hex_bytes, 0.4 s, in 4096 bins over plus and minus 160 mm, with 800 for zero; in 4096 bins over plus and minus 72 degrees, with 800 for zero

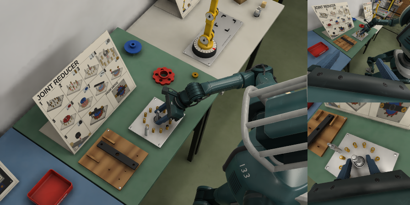R 78 1322 858, -62 78 -6, -9 0 100, 43. L 8 1041 310, 7 51 85, 99 3 -11, 110. Base. Camera 1363, 4 82 58, 100 -4 0

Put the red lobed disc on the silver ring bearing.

A7A8AD4D379984F865610800800800800800800000800800800
